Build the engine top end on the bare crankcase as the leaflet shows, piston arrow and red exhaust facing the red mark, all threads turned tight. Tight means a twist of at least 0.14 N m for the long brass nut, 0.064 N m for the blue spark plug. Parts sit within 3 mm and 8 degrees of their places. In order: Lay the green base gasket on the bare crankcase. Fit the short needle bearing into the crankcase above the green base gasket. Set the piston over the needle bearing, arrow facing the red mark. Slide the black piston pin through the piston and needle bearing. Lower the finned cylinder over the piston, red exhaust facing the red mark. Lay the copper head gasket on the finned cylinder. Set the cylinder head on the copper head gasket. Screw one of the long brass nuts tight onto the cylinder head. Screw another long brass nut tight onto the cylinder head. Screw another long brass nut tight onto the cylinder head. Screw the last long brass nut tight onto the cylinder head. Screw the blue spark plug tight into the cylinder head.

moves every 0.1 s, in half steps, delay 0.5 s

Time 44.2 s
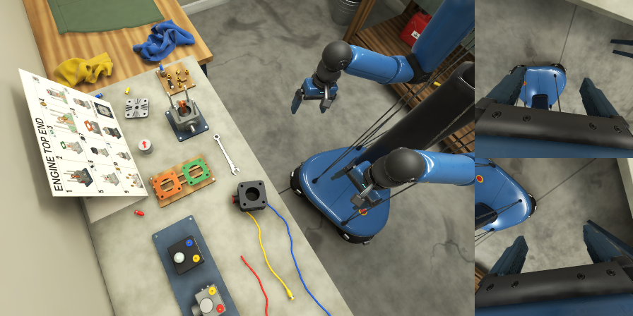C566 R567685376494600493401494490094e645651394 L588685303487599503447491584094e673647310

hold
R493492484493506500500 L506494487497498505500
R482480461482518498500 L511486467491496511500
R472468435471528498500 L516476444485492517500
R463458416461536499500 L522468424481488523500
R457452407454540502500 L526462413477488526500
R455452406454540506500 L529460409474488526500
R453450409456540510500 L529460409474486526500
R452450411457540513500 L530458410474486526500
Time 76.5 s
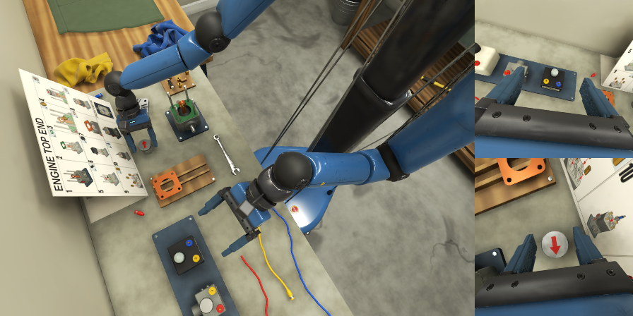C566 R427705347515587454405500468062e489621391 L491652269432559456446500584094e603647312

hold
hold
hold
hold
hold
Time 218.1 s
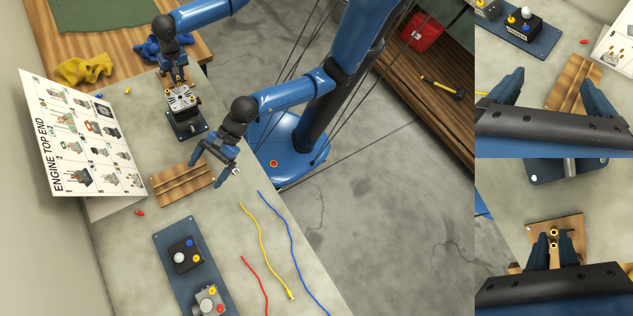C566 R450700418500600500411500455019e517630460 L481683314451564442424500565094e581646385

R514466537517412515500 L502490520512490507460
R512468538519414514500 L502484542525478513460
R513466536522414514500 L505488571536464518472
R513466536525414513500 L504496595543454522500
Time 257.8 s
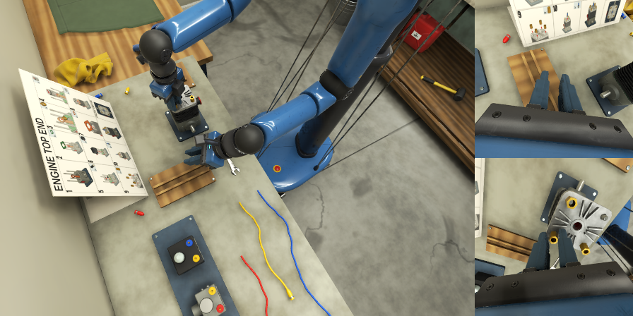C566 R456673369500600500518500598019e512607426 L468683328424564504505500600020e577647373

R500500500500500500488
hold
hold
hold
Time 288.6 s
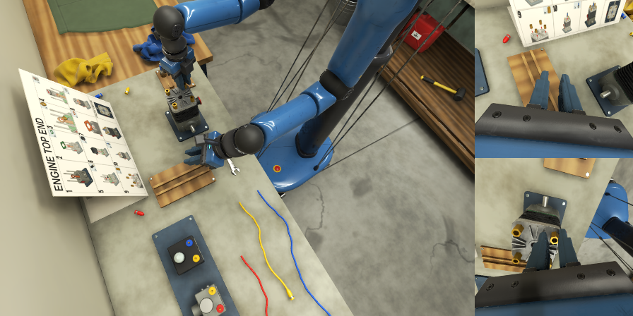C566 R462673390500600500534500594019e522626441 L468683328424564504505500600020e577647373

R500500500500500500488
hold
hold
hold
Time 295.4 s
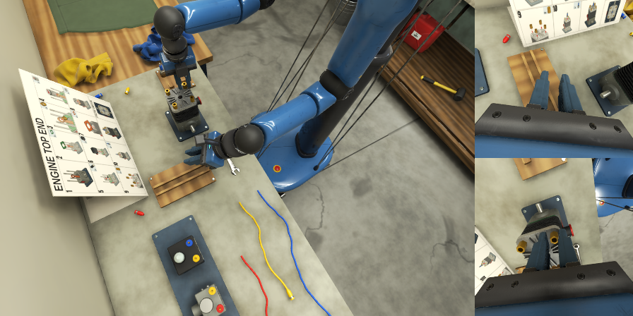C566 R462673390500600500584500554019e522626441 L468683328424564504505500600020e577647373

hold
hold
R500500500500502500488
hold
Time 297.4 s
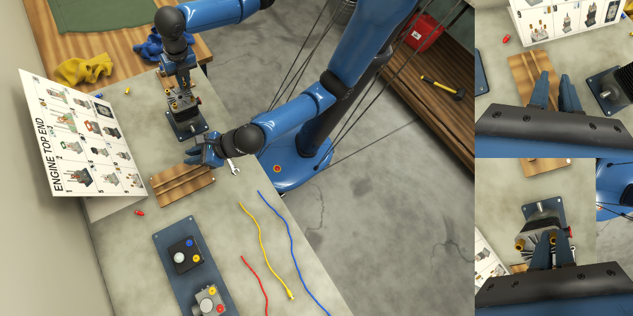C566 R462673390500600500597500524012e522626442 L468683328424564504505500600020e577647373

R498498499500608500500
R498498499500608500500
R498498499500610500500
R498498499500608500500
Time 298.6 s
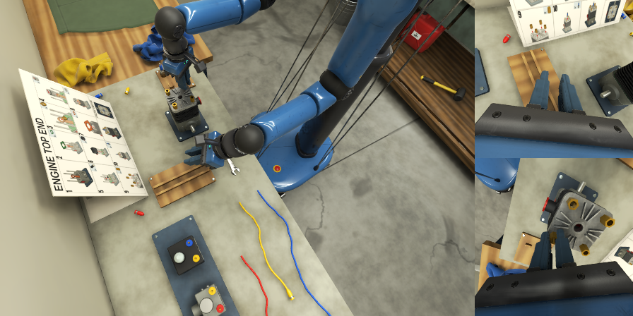C566 R462673390500600500439500421013e522626441 L468683328424564504505500600020e577647373

hold
R499500497500498500510
R499500497500498500505
hold
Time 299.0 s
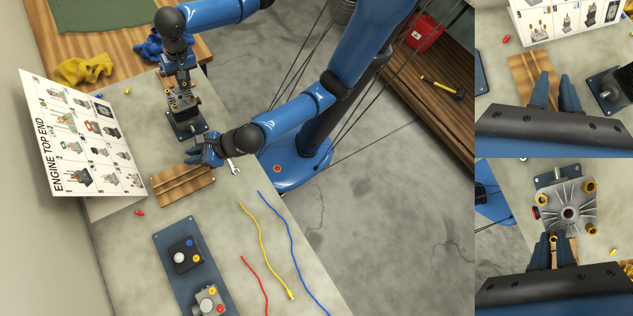C566 R462673390500600500408500460013e522626441 L468683328424564504505500600020e577647373

hold
R500500500
hold
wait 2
R502500501
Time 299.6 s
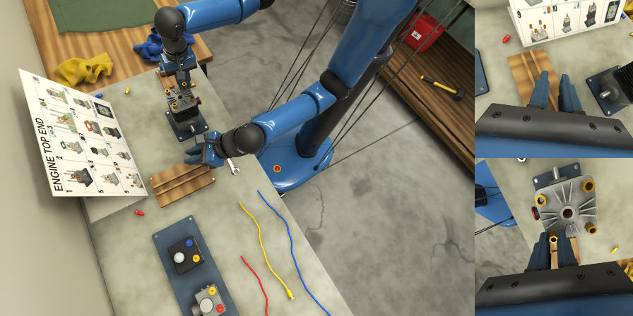C566 R462673390500600500408500460018e522626441 L468683328424564504505500600020e577647373

hold
hold
R492486514500490500513
R479476529500474500500
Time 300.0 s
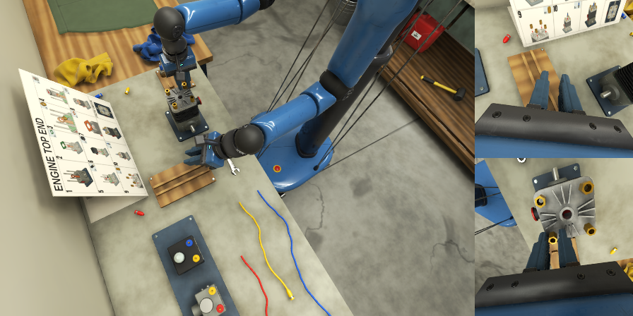C566 R462673390500600500408500460018e522626441 L468683328424564504505500600020e577647373

R462490554500448500500
R448512576500426500500
R442532584498416499500
R442544582500412500500
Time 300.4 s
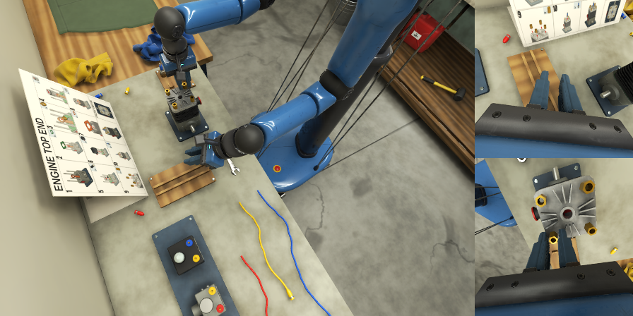C566 R462672391500600501410500457018e521626442 L468683328424564504505500600020e577647373

R446548579499410502500
R448550576499410502500
R448552576500412500500
R449550574502414501500
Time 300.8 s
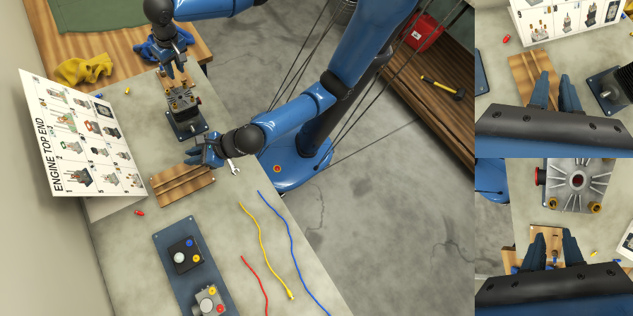C566 R451674405500600500442500419031e517626448 L468683328424564504505500600020e577647373

R456542562501428503500
R467532545499446502500
R483516523500470500500
R496502507
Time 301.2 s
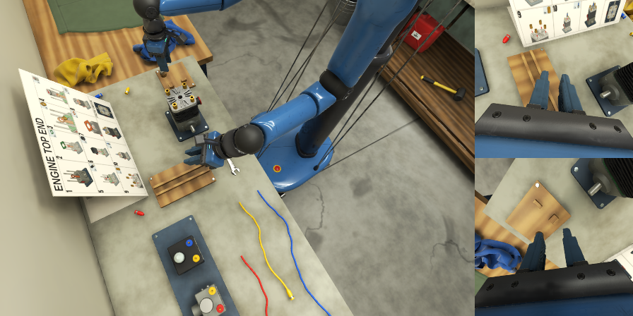C566 R439685423501600500506500400031e512625455 L468683328424564504505500600020e577647373

hold
hold
hold
hold
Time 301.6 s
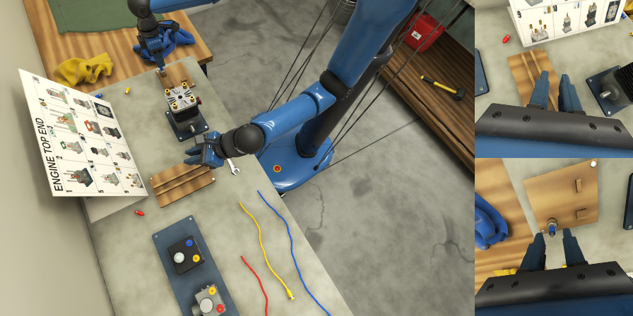C566 R431693433501600500546499411031e506621459 L468683328424564504505500600020e577647373

R500516500500498500500
R501530498
R501532498
R501530498
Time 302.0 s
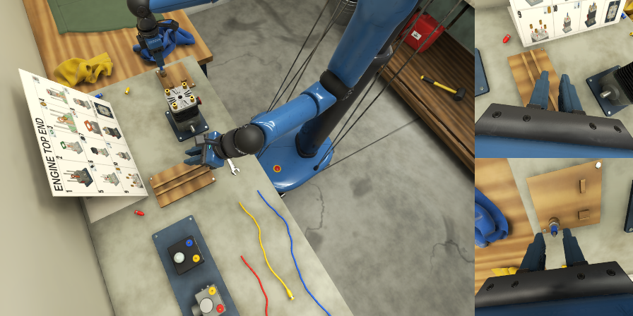C566 R432692433500600500546500411031e506621459 L468683328424564504505500600020e577647373

R500528500
R500524500
R500520500
R500520500
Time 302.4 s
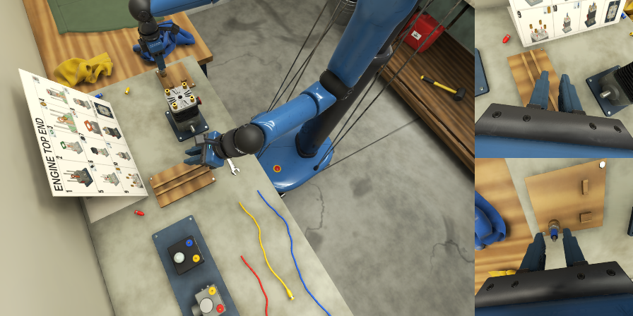C566 R432699433500600500547500412031e505620458 L468683328424564504505500600020e577647373

R500512500
hold
hold
hold
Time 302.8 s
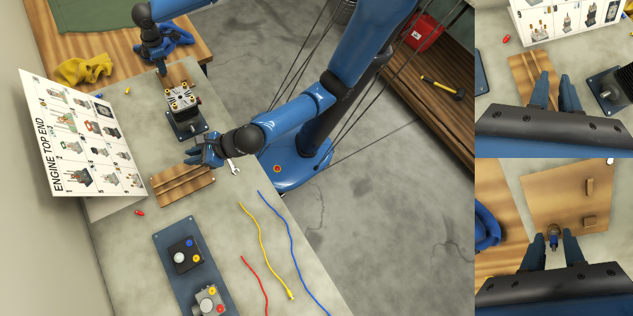C566 R432704433500600500547500412031e503618457 L468683328424564504505500600020e577647373

R500500500500500500480
hold
hold
hold
hold
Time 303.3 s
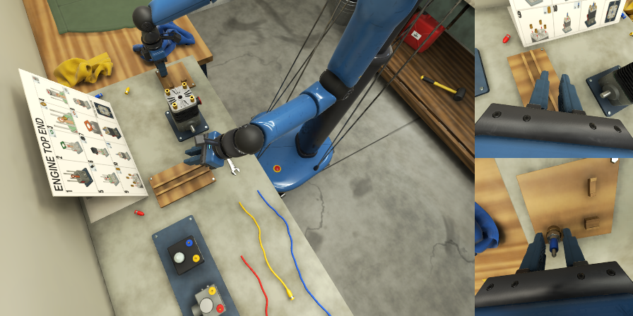C566 R432705433500600500547500412031e502616457 L468683328424564504505500600020e577647373

hold
hold
R502500501500500500492
hold
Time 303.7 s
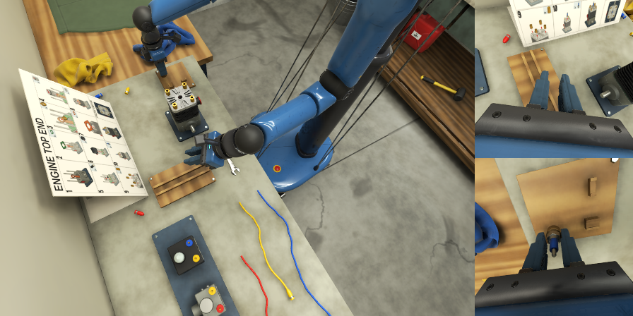C566 R432705433500600500547500412019e501616457 L468683328424564504505500600020e577647373

hold
R503478495500492500500
R507458485500478500500
R516450470499450502500
R522450457500422500500
R525450452500410500500
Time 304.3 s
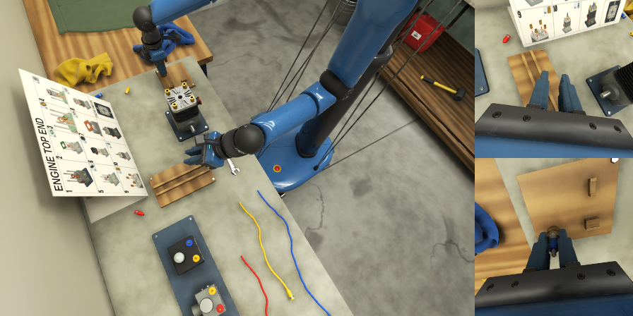C566 R432705433500600500547500412019e502616457 L468683328424564504505500600020e577647373

R526450450500408500500
R526452450500406500500
R525452452500408500500
R526452450500408500500
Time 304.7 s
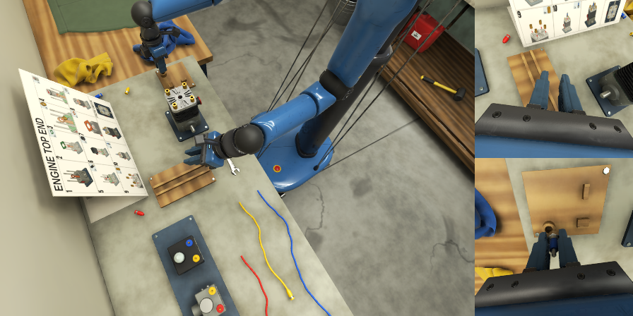C566 R434697428500600500569500428019e508622456 L468683328424564504505500600020e577647373

R526452450500406500500
R526450450500406500500
R525452449500408500500
R526454448501408498500
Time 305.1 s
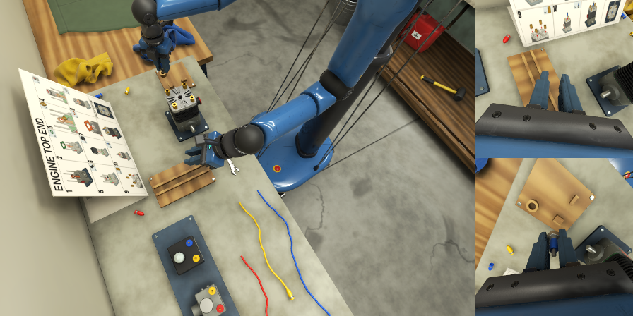C566 R440684416500600500600500499019e512624452 L468683328424564504505500600020e577647373

R528456447501408498500
R528460444498408499500
R531470444498408499500
R531486439500406500500
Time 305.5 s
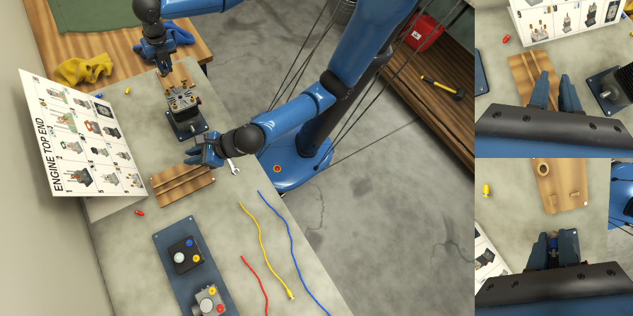C566 R446675406500600500581501558019e514623447 L468683328424564504505500600020e577647373

R531502439500408500500
R530514445498418499500
R523518456497434501500
R513512475499462502500
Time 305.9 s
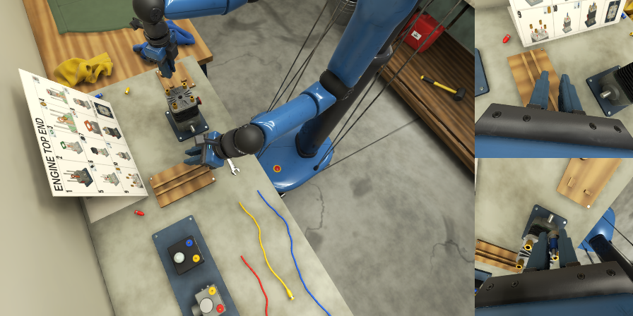C566 R452666394500600500524500597019e515620440 L468683328424564504505500600020e577647373

hold
hold
hold
hold
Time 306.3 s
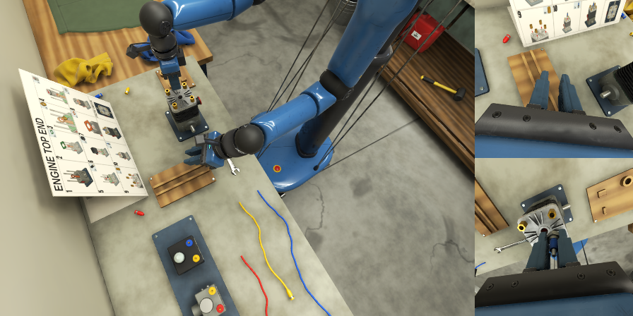C566 R459667380500600500455500589019e517618434 L468683328424564504505500600020e577647373

hold
R500508500
R502516501
R502516501
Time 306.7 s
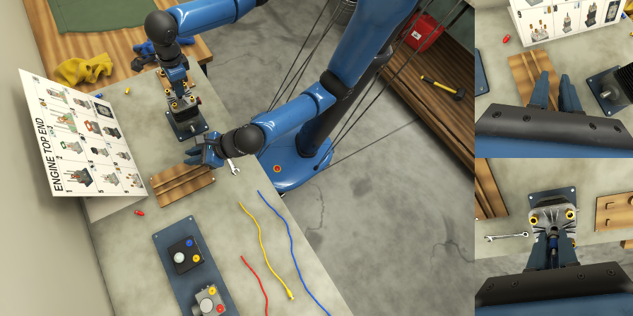C566 R459668379500600500450500587019e517618434 L468683328424564504505500600020e577647373

R502512501
R500510500
R500508500500506500500
R500504500500546500500
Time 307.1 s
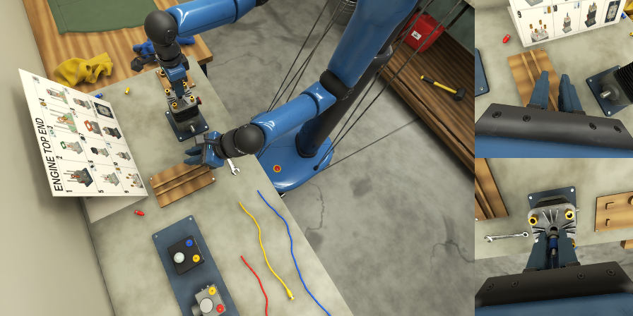C566 R459670379500600500450500587019e517618434 L468683328424564504505500600020e577647373

R500502500500588500500
R500502500500606500500
R500502500500610500500
R500502500500610500500
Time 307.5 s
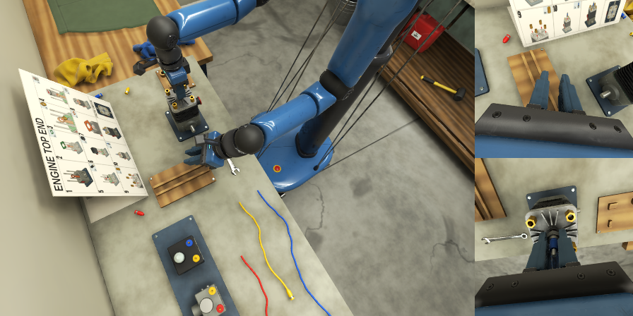C566 R460672380500600500451500587019e517618434 L468683328424564504505500600020e577647373

R500502500500610500500
R500502500500610500500
R500502500500610500500
R499502502500610500500
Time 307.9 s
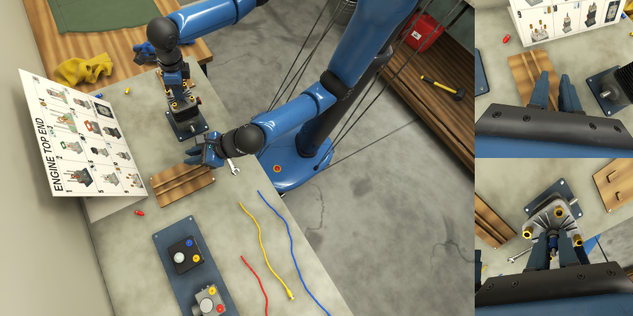C566 R460672379500600500514500599019e517618434 L468683328424564504505500600020e577647373

R499502502500608500500
R499502502501608498500
R499502502501610498500
R499502502500610500500
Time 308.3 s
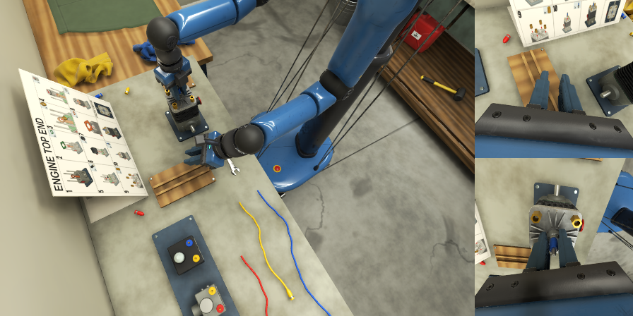C566 R459672379500600499583500556019e518618434 L468683328424564504505500600020e577647373

R501502503500610500500
R501502503501610498500
R501502503501610498500
R501502503500610500500
